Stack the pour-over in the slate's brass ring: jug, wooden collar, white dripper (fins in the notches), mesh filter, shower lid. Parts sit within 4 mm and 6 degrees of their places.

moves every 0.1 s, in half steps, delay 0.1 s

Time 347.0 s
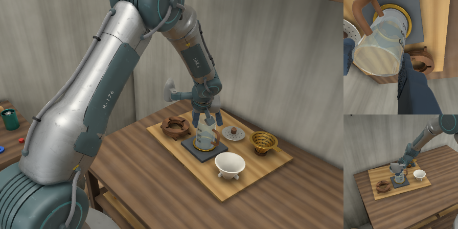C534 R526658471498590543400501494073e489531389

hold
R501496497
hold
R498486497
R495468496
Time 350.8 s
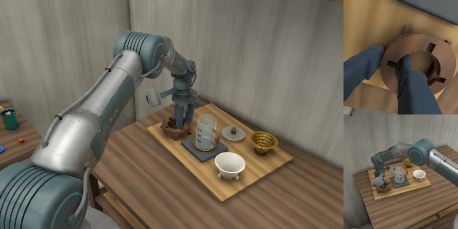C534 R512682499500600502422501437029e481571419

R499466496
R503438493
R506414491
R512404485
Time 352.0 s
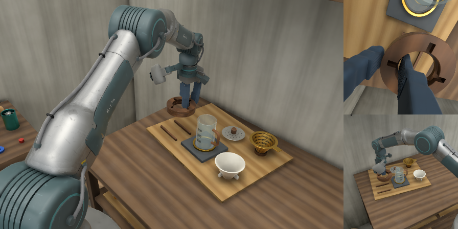C534 R516655495500600502422501437029e482554412

hold
R497496495
hold
hold
hold
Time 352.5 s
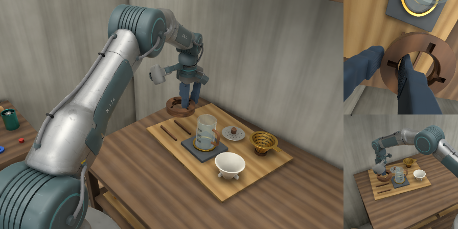C534 R516655495500600502422501437029e481554412

R509482489
R520466477
R540452459
R555450446
R566460437
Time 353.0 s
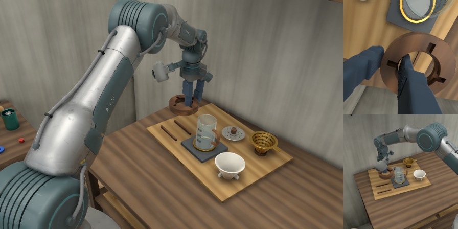C534 R522649489500600502422502437029e484547406

R568478433
R564498438
R555512446
R536518464
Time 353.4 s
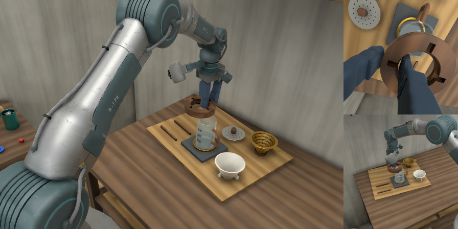C534 R536646477500600502422501437029e491543400

R518518481
R505510489
R499502496
hold
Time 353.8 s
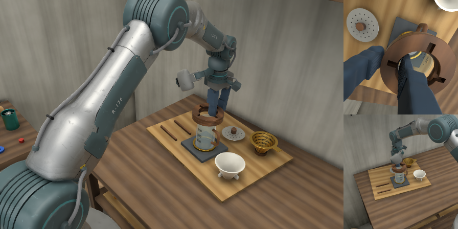C534 R540650473500600501422501437029e492544400

R499496498
R501498497
R499506498
R497516499500498500500
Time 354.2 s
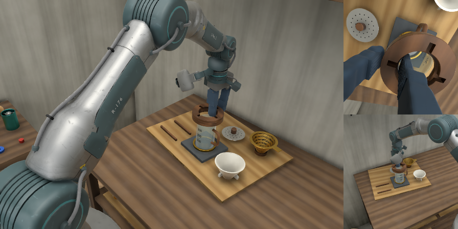C534 R540650473501600502422501437029e492544400

R496520498
R498516497
R498508497
hold
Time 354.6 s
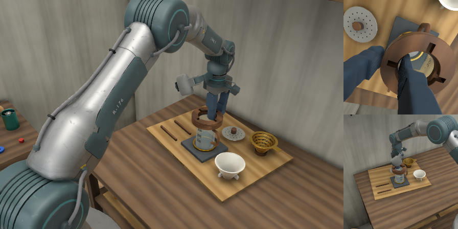C534 R539654474501600501423501436029e493546401

hold
R501498497500500500510
hold
hold
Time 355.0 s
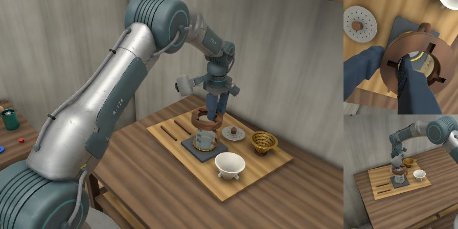C534 R539654474500600501423501436039e493546401

hold
R498494497
R497476495
R496458491500502500500
R502450482498506501500
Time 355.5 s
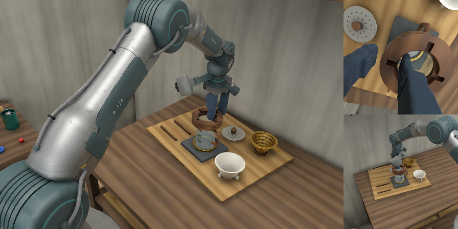C534 R539652474501600501423501436039e492544400

R512456468496512505485
R527472443490532514500
R538488420487550523500
R543500406487560528500
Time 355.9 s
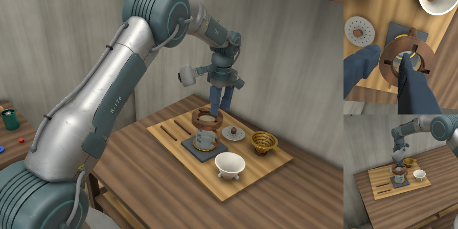C534 R543644465494600497414493450024e497542395

R542508405490562531500
R540514408492562532500
R539522411495562532500
R538528417500562532500
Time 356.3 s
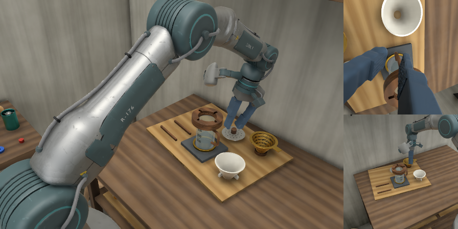C534 R552647446470595499405470493024e510545386

R537538422503560529500
R532546436505552526500
R524552450506540520500
R514546471504522509500
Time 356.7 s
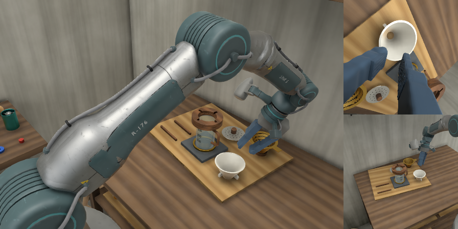C534 R560656431453587516418451529024e522551375

R503534486501508502500
R496516498
hold
hold
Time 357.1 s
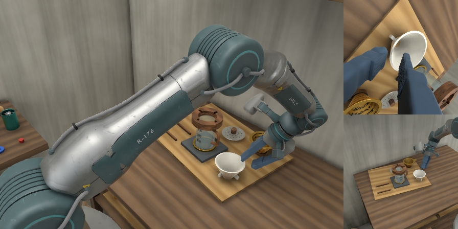C534 R561662428452585521422448534024e524553374

hold
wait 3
R497498502
hold
hold
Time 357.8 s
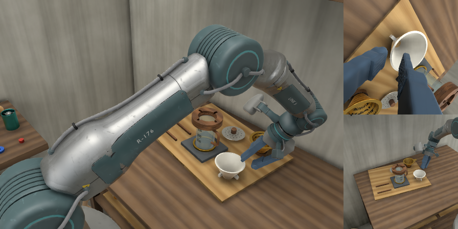C534 R561663429453586520421448534024e524553375

hold
R498514497
R495532496502500499500
R490544499
